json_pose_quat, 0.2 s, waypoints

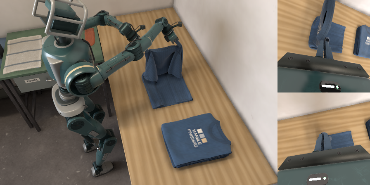R 716 -51 1083, 54 -24 -81, -23 -96 13, 5. L 500 -4 1083, 55 -21 -81, -21 -97 11, 4. Base. Camera -36 -1109 2114, 25 60 -76, 91 -42 -3
{"right": {"position": [0.716, -0.051, 1.083], "rotation": [0.098, 0.946, -0.091, 0.295], "gripper": 0.005}, "left": {"position": [0.500, -0.004, 1.083], "rotation": [0.085, 0.948, -0.083, 0.296], "gripper": 0.004}, "base": [0.000, 0.000, 0.000]}

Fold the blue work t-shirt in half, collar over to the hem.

{"right": {"position": [0.716, -0.042, 1.083], "rotation": [0.094, 0.947, -0.085, 0.295], "gripper": 0.000}, "left": {"position": [0.499, 0.002, 1.083], "rotation": [0.083, 0.948, -0.076, 0.297], "gripper": 0.000}, "base": [0.001, 0.001, -0.012]}
